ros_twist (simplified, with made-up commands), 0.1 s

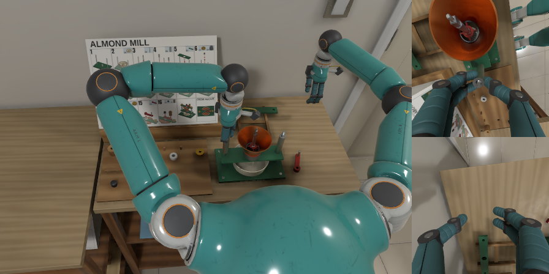R 644 -292 97, 0 0 -100, -100 7 0, 46, tips 0 -32 146, 12 31 147, -12 30 147. L 403 70 169, 4 0 -100, -94 35 -4, 8, tips 0 13 145, 12 -13 146, -12 -12 147. Base. Camera -191 207 890, 63 -8 -77, -9 -100 2

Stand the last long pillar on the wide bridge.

right_twist: {linear: {x: 0.000, y: 0.000, z: 0.000}, angular: {x: 0.00, y: 0.00, z: 0.00}}
right_gripper: {position: 0.046}
right_thumb: {thumb_x: 0.000, thumb_y: 0.000, thumb_z: 0.000}
right_index: {index_x: 0.000, index_y: 0.000, index_z: 0.000}
right_middle: {middle_x: 0.000, middle_y: 0.000, middle_z: 0.000}
left_twist: {linear: {x: 0.003, y: -0.001, z: -0.057}, angular: {x: 0.00, y: 0.00, z: 0.00}}
left_gripper: {position: 0.000}
left_thumb: {thumb_x: 0.000, thumb_y: -0.015, thumb_z: -0.004}
left_index: {index_x: 0.000, index_y: 0.010, index_z: 0.000}
left_middle: {middle_x: 0.000, middle_y: 0.011, middle_z: -0.005}
cmd_vel: {linear: {x: 0.000, y: 0.000}, angular: {z: 0.00}}
